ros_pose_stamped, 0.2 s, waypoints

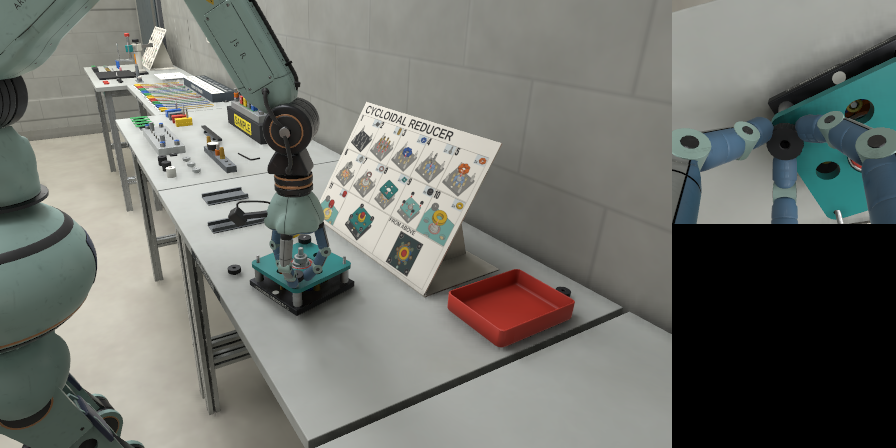R 319 -363 874, -2 -1 -100, 85 53 -2, 19, tips 0 -17 146, 17 8 146, -15 9 145. Base. Camera -131 -946 1305, 62 67 -42, 73 -68 0
pose: {position: {x: 0.3195, y: -0.3633, z: 0.8740}, orientation: {x: -0.485, y: -0.875, z: 0.007, w: 0.007}}
gripper: {position: 0.0193}
thumb: {thumb_x: 0.0000, thumb_y: -0.0172, thumb_z: 0.1460}
index: {index_x: 0.0166, index_y: 0.0082, index_z: 0.1455}
middle: {middle_x: -0.0147, middle_y: 0.0091, middle_z: 0.1447}
base: {forward: 0.0000, left: 0.0000, turn_left: 0.000}

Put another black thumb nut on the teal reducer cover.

pose: {position: {x: 0.3202, y: -0.3639, z: 0.8700}, orientation: {x: -0.679, y: -0.734, z: 0.006, w: 0.004}}
gripper: {position: 0.0043}
thumb: {thumb_x: 0.0000, thumb_y: -0.0026, thumb_z: 0.1390}
index: {index_x: -0.0039, index_y: -0.0001, index_z: 0.1343}
middle: {middle_x: 0.0001, middle_y: -0.0030, middle_z: 0.1358}
base: {forward: 0.0001, left: 0.0000, turn_left: 0.000}
